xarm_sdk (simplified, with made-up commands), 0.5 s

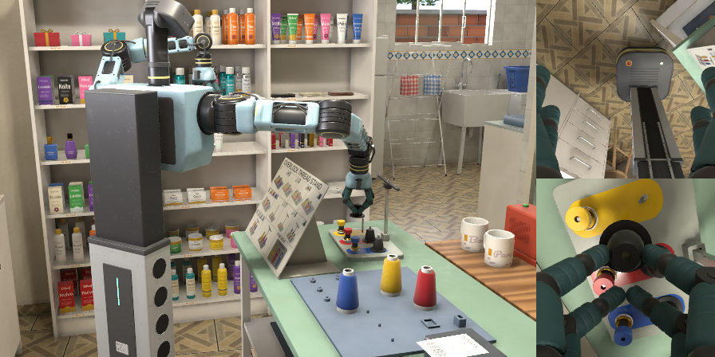R 482 -451 125, 18 8 -98, 36 -93 -1, 21, tips 19 -18 131, 19 19 131, -19 8 127, -19 -8 127. L 472 146 438, 0 0 -100, 0 -100 0, 112, tips 19 66 131, 19 -66 131, -19 -66 131, -19 66 131. Base. Camera -1235 -1100 672, 84 48 -24, 50 -87 -1
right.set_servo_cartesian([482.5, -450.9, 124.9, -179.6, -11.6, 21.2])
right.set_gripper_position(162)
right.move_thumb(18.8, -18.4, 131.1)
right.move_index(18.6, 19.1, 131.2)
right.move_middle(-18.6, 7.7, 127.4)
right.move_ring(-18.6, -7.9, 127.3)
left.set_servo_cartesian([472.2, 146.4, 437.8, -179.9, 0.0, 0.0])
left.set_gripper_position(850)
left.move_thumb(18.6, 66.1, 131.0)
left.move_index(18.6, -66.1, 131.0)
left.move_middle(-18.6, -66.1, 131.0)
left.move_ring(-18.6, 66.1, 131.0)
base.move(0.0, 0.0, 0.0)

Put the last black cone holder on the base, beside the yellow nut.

right.set_servo_cartesian([529.4, -451.3, 113.7, -180.1, -11.9, 16.1])
right.set_gripper_position(50)
right.move_thumb(18.8, -10.0, 128.4)
right.move_index(18.6, 5.9, 127.4)
right.move_middle(-18.6, 7.2, 127.1)
right.move_ring(-18.6, -7.3, 127.1)
left.set_servo_cartesian([471.9, 146.2, 438.0, -180.0, 0.1, 0.0])
base.move(-0.1, -0.2, 0.0)
